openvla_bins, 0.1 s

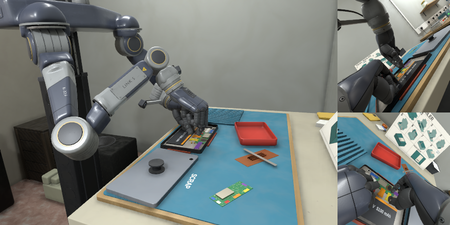R 79 56 706, 3 96 29, 93 9 -36, 3, tips 15 33 124, 16 59 125, 6 43 74, -10 40 66, -21 39 60. L 78 56 774, 41 87 -28, -36 44 82, 0, tips 20 -44 80, 17 -48 125, 6 -44 75, -10 -40 66, -22 -39 60. Base. Camera 1140, -5 -96 -28

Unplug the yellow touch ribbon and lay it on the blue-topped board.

128 128 128 128 128 128 11 128 128 128 128 128 128 128 128 128 128 128 128 128 128 128 128 128 128 128 128 128 0 128 128 128 128 129 127 128 128 128 128 128 128 128 128 128 128 128 128
